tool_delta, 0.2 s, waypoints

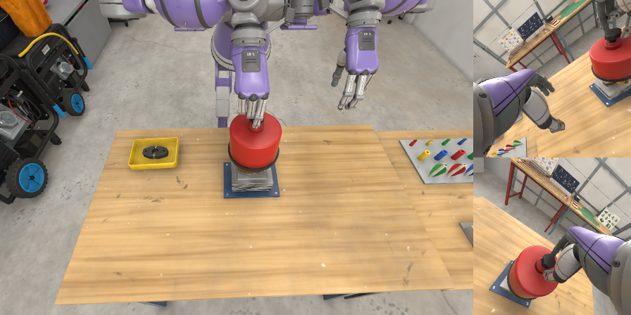R 42 354 371, 0 100 -1, 4 -1 -100, 21, tips 14 22 124, 15 72 125, 6 43 68, -10 41 61. L 256 358 456, 0 100 0, -3 0 100, 70, tips 15 -5 124, 24 -90 125, 6 -89 125, -10 -40 66. Base. Camera 631, 1 81 59, 100 -1 0

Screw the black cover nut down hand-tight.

R481511500501500500500t500500500i500499500m500500504r500499505 L500500500500500500501t500500500i500500500m500500500r500500500 B500500500
